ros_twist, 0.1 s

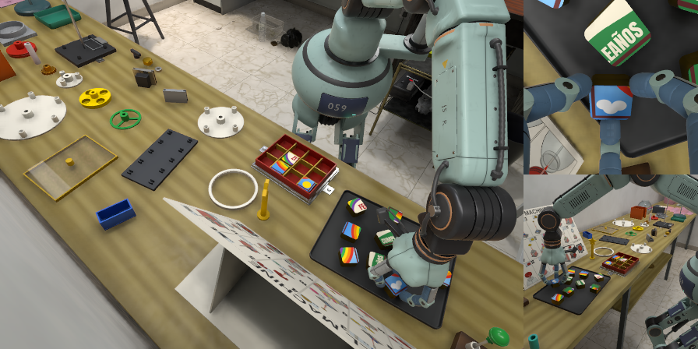R 611 56 32, 0 1 -100, -9 100 1, 35, tips 0 -25 146, 22 13 146, -23 13 146. Base. Camera 850 -203 609, -63 -3 -78, -10 99 4

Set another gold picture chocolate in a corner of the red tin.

twist: {linear: {x: -0.028, y: -0.022, z: 0.137}, angular: {x: 0.00, y: 0.00, z: 0.00}}
gripper: {position: 0.021}
thumb: {thumb_x: 0.000, thumb_y: 0.000, thumb_z: 0.000}
index: {index_x: 0.000, index_y: 0.000, index_z: 0.000}
middle: {middle_x: 0.000, middle_y: 0.000, middle_z: 0.000}
cmd_vel: {linear: {x: 0.000, y: 0.000}, angular: {z: 0.00}}
